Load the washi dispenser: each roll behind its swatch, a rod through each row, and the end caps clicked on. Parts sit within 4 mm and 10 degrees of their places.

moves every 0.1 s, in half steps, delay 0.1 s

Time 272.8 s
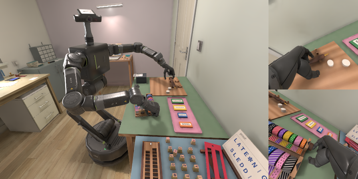C528 R522624402498597526600500507018t515524624i515570625m507543574r490540566l479539559e421579374 L578610513498597475400500506035t514488624i515419626m506457574r490460566l478461559e506548588

L560504573499504498500
L541516550500504500500
L517528523
L502522506
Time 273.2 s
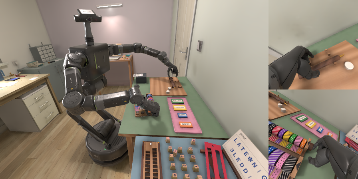C528 R522624402498597526600500507018t515524624i515570625m507543574r490540566l479539559e421579374 L589612526497597474400499509035t514488624i515419626m506457574r490460566l478461559e505550590

hold
hold
Ri500500501 L498498501
hold
Lt500495500i500505500
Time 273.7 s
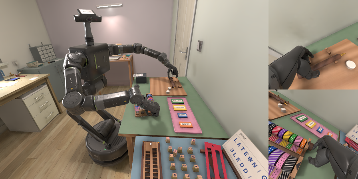C528 R522624402498597526600500507018t515524624i515570626m507543574r490540566l479539559e421579374 L589614526497597474400500509035t514488624i515419626m506457574r490460566l478461559e505551590

hold
Ri501500499 Li500505500
Lt500496500i500506500
Ri501501499 Lt500496500
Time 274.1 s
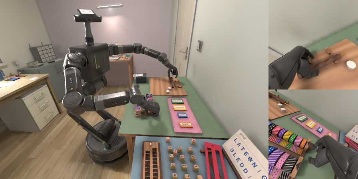C528 R522624402498597526600500507018t515524624i515570626m507543574r490540566l479539559e421579374 L589615526497597474400500509028t514483625i515424626m506457574r490460566l478461559e505551590

Lt500496500
Lt501497499i501504499
Lt500498500i500501500
Ri500500501 L498502501t500499500
L498512501
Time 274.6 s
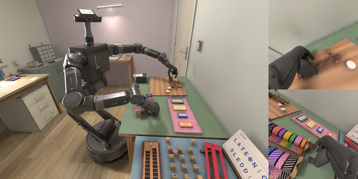C528 R522624402498597526600500507018t515524624i515570625m507543574r490540566l479539559e421579374 L589614526497597474400500509020t515478624i515429626m506457574r490460566l478461559e505551590

L497522499
L497528499
L500528500
L498528501
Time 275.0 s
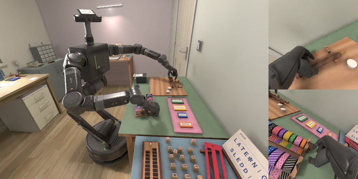C528 R522624402498597526600500507018t515524624i515570626m507543574r490540566l479539559e421579374 L589619526497597474400500509020t515478624i515428626m506457574r490460566l478461559e506553589

L498526501
L498524501
L498518501
hold
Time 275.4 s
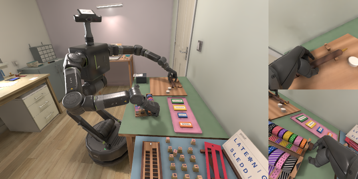C528 R522624402498597526600500507018t515524624i515570626m507543574r490540566l479539559e421579374 L589625526497597474400500509020t515478624i515428626m506457574r490460566l478461559e506555588

Ri501500499
L497498499
hold
L498498501
hold
Ri500500501 Lt500497500i500505500
Lt500495500i500507500
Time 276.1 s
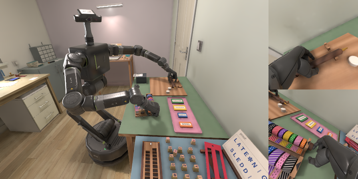C528 R522624402498597526600500507018t515524624i515570625m507543574r490540566l479539559e421579374 L589626526497597474400500509019t515478624i515429626m506457574r490460566l478461559e506556588

Li500507499
Lt500496500i500507499
Lt500496500i500506500
Lt500499500i500501500
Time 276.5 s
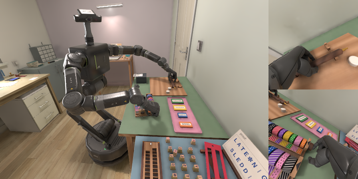C528 R522624402498597526600500507018t515524624i515570626m507543574r490540566l479539559e421579374 L589626526497597474400500509012t515473625i515436625m506457574r490460566l478461559e506556588

Lt501495499i501504499m500500499r500500499
Lt501491498i502508497m500500497r500500497l501499498
Lt501489497i502511496
Lm500500497r500500497l501500497
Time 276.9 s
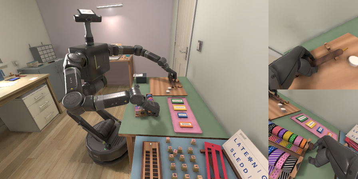C528 R522624402498597526600500507018t515524624i515570626m507543574r490540566l479539559e421579374 L589626526497597474400500509010t515472624i516437625m506457572r490459564l479460558e506556588

Lt500488497i501511497m500500497r500500497l500500498
Lm500500497l500500498
L497494499m500500497r500500497l500500498
L498480501e501486502
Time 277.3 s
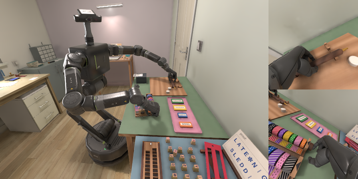C528 R522624402498597526600500507018t515524624i515570626m507543574r490540566l479539559e421579374 L589626526497597474400500509010t515472624i515437625m507456568r490460561l479460555e506556588

Ri500500499 L497460499499502498500t501488497m500500497r500499497l500499498
L488440496499512498500
L475430490500524500500m500500497r500499497l500499498
L468440490500534500500
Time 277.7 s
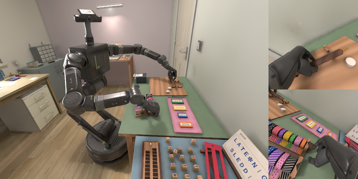C528 R522624402498597526600500507018t515524624i515570625m507543574r490540566l479539559e421579374 L587618525497597474401500514010t515472624i515437625m507456565r490459558l478459553e505553589

L463462486500540500500
Ri501500501 L461484487500542500500m500499499r500499499l500499499
L460490485500542500500
L460494485500542500500
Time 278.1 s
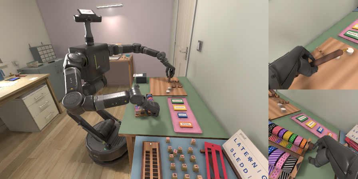C528 R522624402498597526600500507018t515524624i515570625m507543574r490540566l479539559e421579374 L580611523490597476409500540010t515472624i515437625m507456564r490458556l478458551e503551593

L460496485500542500500
L460498485500542500500e498504501
L461498487500542500500
L462498484500542500500
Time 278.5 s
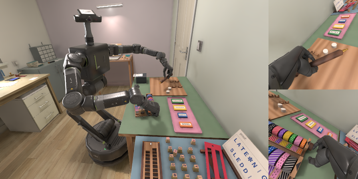C528 R522624402498597526600500507018t515524624i515570626m507543574r490540566l479539559e421579374 L572611520484597481424500565010t515472624i515437625m507455563r490458556l478458551e502552594

L462498484500542500500
L459498483500542500500
L458498486502542499500
L460498485499542498500
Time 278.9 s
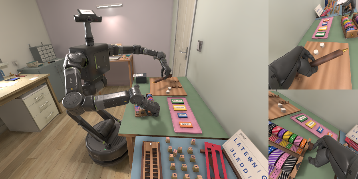C528 R522624402498597526600500507018t515524624i515570626m507543574r490540566l479539559e421579374 L564611517479597486446500584010t515472624i515437625m507455563r490458556l478458551e503554593

L460498485500542500500
L460498485500540500500
L460498485500540500500e510500482
L460498485500542500500
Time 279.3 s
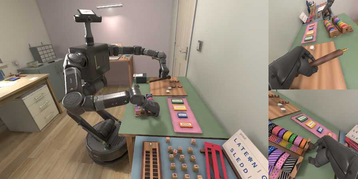C528 R522624402498597526600500507018t515524624i515570626m507543574r490540566l479539559e421579374 L556611514477597493472500596010t515472624i515437625m507455563r490458556l478458551e504556591

L460498485500542500500
L460498485500542500500
L460498485500542500500
L460498485500540500500
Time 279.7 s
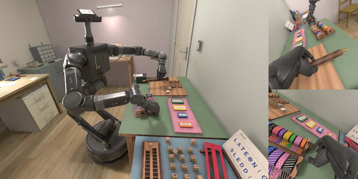C528 R522624402498597526600500507018t515524624i515570626m507543574r490540566l479539559e421579374 L548612511476597500502500600010t515472624i515437625m507455563r490458556l478458551e506557587

Ri500500499 L459498483500540500500
L460498485500540500500
L457498484500542500500t503488497m500499499r500499500e513498473
L457498484500542500500e512494474
